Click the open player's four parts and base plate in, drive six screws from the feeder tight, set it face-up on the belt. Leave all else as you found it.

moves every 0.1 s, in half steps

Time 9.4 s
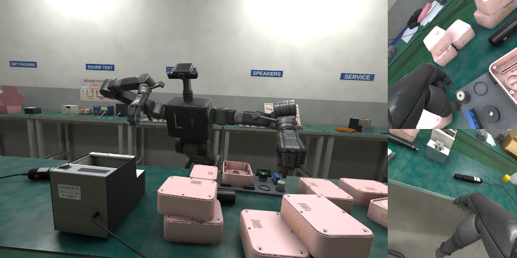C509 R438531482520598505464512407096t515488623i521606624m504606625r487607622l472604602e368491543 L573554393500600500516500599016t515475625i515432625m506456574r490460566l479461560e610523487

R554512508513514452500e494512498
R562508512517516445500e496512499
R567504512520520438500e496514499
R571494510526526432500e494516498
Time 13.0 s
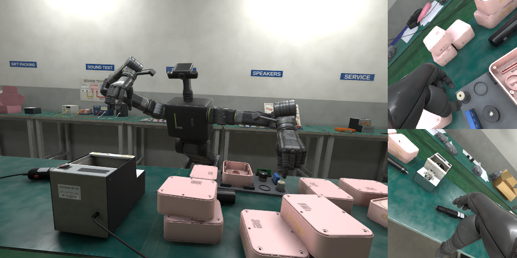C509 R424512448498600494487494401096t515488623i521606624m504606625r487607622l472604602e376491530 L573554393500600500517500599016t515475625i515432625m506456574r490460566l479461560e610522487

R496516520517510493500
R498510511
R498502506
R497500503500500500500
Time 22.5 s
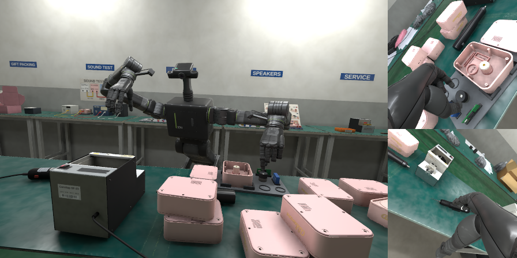C509 R424514450500600500483500401096t515488623i521606624m504606625r487607622l472604602e376491529 L565555410500600500549500587021t515478625i515429626m506456574r490460566l479461559e616523496

L500536503
L500542503
L499530501499500501500
L499516501
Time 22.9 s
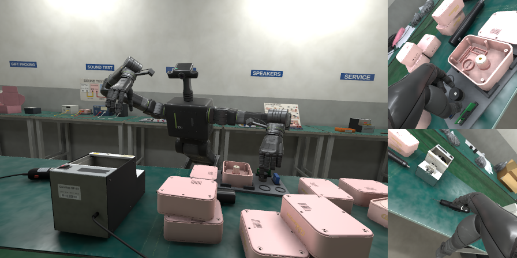C509 R424514450500600500483500401096t515488623i521606624m504606625r487607622l472604602e376491529 L565562410500600500549500587021t515478625i515429626m506456574r490460566l479461559e616524497

hold
hold
Lt500496500i500504500
Lt500493500i500506500
Li500506500
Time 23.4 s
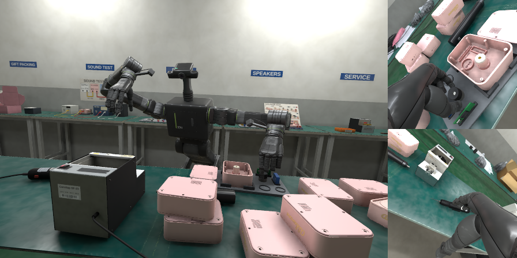C509 R424514450500600500483500401096t515488623i521606624m504606625r487607622l472604602e376491529 L565563410499600500549501587017t515475625i515432626m506456574r490460566l479461559e617524498

Lt500494500i500506500
Lt501495499i501506499
Lt501490497i502511497m500500497r500500498l500500498
Lt502484495i503517495r500500497
Lt501483495i502516495m500500497l501500497
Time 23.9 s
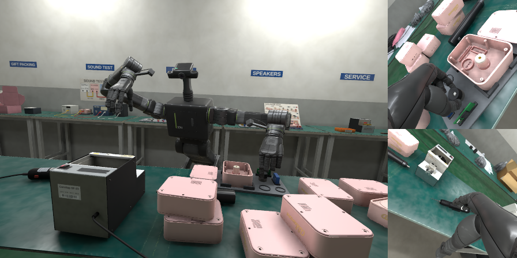C509 R424514450500600500483500401096t515488623i521606624m504606625r487607622l472604602e376491529 L565563410499600500549501587013t515473625i516434626m506456572r490460564l479460558e617524498

L499492501t501482495i502517495m500500497r500500497
L499472501m500500497r500500497l501499498
L496448502m500500497l500500498
L487428499m500500497r500500497l500500498
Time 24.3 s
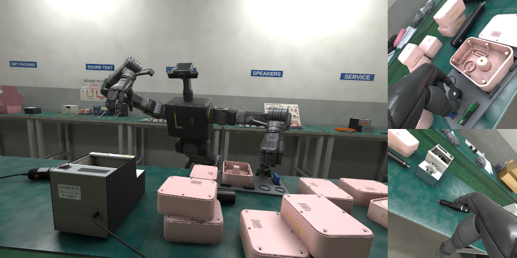C509 R424514450500600500483500401096t515488623i521606624m504606625r487607622l472604602e376491529 L565558410499600500549501587013t515473624i515434626m507456569r491460561l479460555e616524497

L473424497
L446444492m500500497r500500497l500499498e476488455
L421476486e469488448
L414504485t502483495m500500497r499499498l500499498
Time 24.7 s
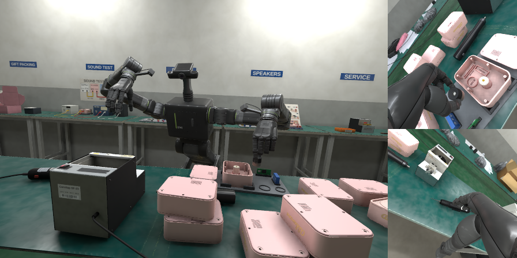C509 R424514450500600500483500401096t515488623i521606624m504606625r487607622l472604602e376491529 L555548408499600500549501587013t515473624i515434626m507456565r491460558l479459553e612522489

L424518489
L453530496
L482534500m500499499r500499499l500499499
L499524501
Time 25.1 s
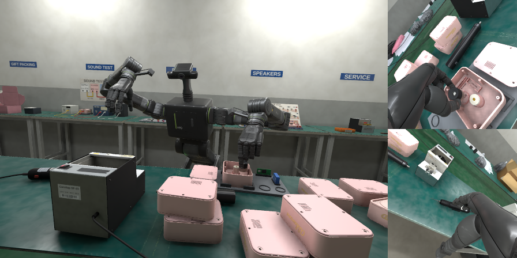C509 R424514450500600500483500401096t515488623i521606624m504606625r487607622l472604602e376491529 L545553406500600500549500587013t515473624i515434626m507456563r490459557l478459552e608523484

L500508503
Lr500498499
hold
hold
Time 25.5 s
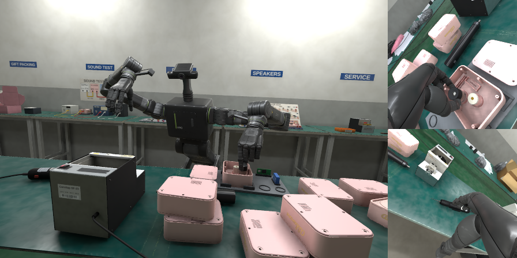C509 R424514450500600500483500401096t515488623i521606624m504606625r487607622l472604602e376491529 L545555406499600500549501587013t515473624i515434626m507455563r490457556l478458551e608523484

L500502500
L501508499
L500512500
L499510501
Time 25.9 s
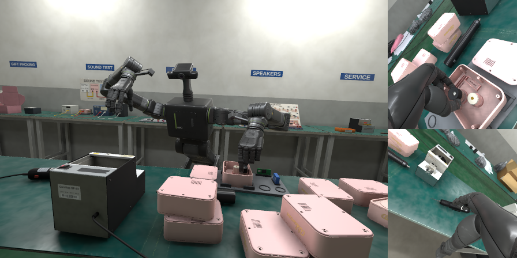C509 R424514450500600500483500401096t515488623i521606624m504606625r487607622l472604602e376491529 L545557405499600500549500587013t515473624i515434626m507455563r490457556l478458551e608523484

L499508501
L499506501
L500508503
L500506503
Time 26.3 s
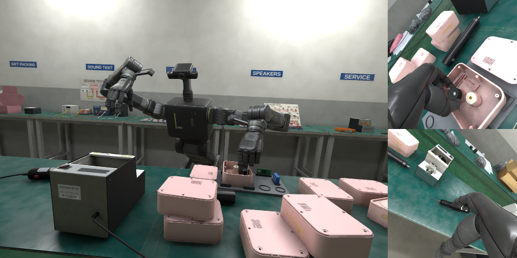C509 R424514450500600500483500401096t515488623i521606624m504606625r487607622l472604602e376491529 L545559405499600500550501587013t515473624i515434626m507455563r490457556l478458551e609524485

hold
L499500501
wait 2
Lt502487497i502513496
Lt501496499i501504499
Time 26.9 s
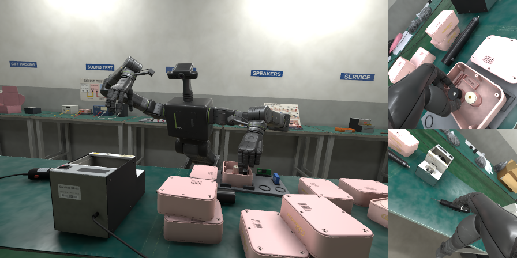C509 R424514450500600500483500401096t515488623i521606624m504606625r487607622l472604602e376491529 L545560405499600500549501587013t515473624i515434626m507455563r490457556l478458551e609524485

Lt500501500i500499500
Lt500501500i500499500
Lt500502500i500498500
Lt500502500i500498500
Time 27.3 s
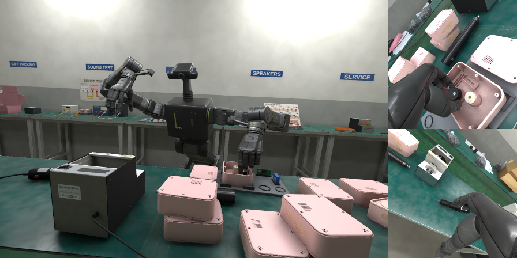C509 R424514450500600500483500401096t515488623i521606624m504606625r487607622l472604602e376491529 L545560405499600500549500587017t515475625i515432626m507455563r490457556l478458551e609524485

Lt500503500i500496500
Lm500500501r500501501l500500501
Lt500501500i500498500m500501505r500502504l501502503
Lm500500506l500501503
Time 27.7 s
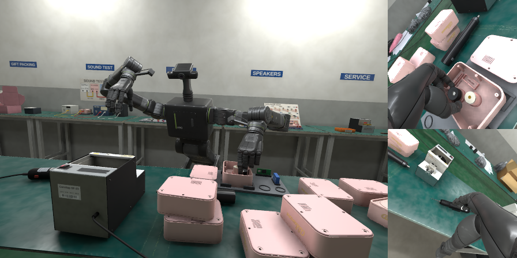C509 R424514450500600500483500401096t515488623i521606624m504606625r487607622l472604602e376491529 L545560405499600500549500587021t515477625i515429626m507455564r490458557l478459552e609524485

L500494503i500501500m500500506r500501506l501502505
L500484503t500499500m500500506l500501503
L500472503500500497500t500496500i500504500m499501506r500501506l501501505
L499468501t500491500i500510500
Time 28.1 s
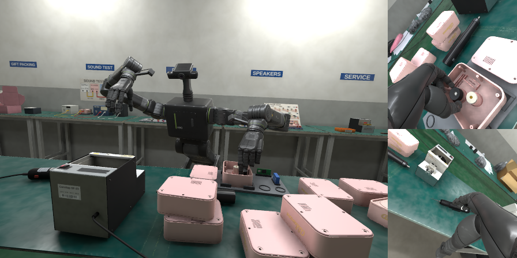C509 R424514450500600500483500401096t515488623i521606624m504606625r487607622l472604602e376491529 L545558405500600500549500587019t515476624i515430626m507456572r490459563l479461557e608524484

L497472503t500495500i500506500
L497482503t501494499i501508498m500500499r499500500l500501500
Lt500499500i500504500m501500500r499500500l500500501
Lt500496500i500504500
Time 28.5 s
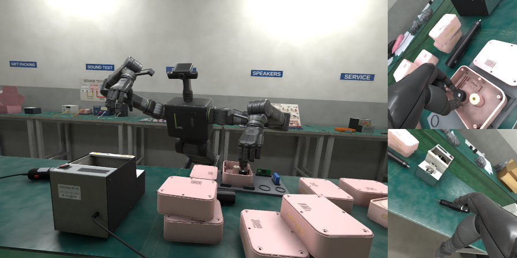C509 R424514450500600500483500401096t515488623i521606624m504606625r487607622l472604602e376491529 L545554406501600500549500587007t515469624i516439625m506457574r490460566l479461559e608523484

Lm500500501
L499500501t500496500i500502500r501500500
L499504501t500495498i501507498m499500499r501500499l500500499
L500508503t500498500i500501500m499500500r501500500
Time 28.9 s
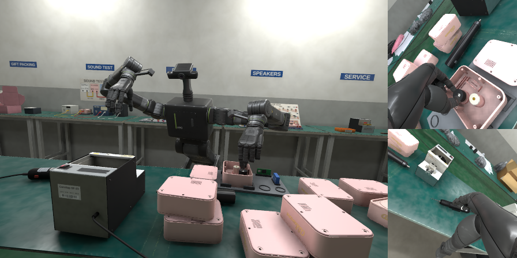C509 R424514450500600500483500401096t515488623i521606624m504606625r487607622l472604602e376491529 L545555405501600500549500587001t515465624i516442625m506457574r490460566l479461560e608523484

L500510503i500499500
L500514503
L501520501m501500500r499500500
L501528501i499496501
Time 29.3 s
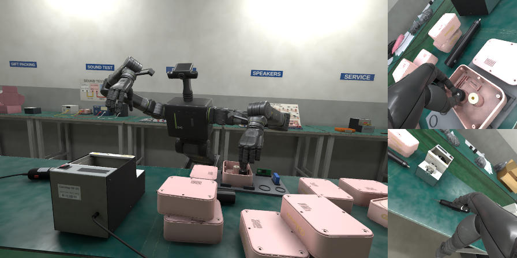C509 R424514451500600500483500401096t515488623i521606624m504606625r487607622l472604602e376491529 L545556406500600499549501587000t515464624i516444625m506457574r490460566l478461559e608523484

L501536501
L503536500i499495502
L503534500t500501501i499494502
L501524501
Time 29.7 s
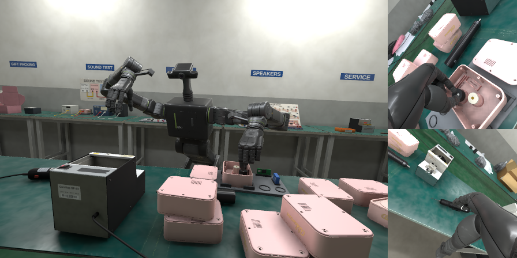C509 R424514451500600500483500401096t515488623i521606624m504606625r487607622l472604602e376491529 L545556406500600498549502587000t515464624i516445625m507457574r490460566l478461559e608524484

L501510501i499493502
L503486500i499493502
L510464501500496500500t500505501i498490502
L541456505499486501500t500509500i498486501
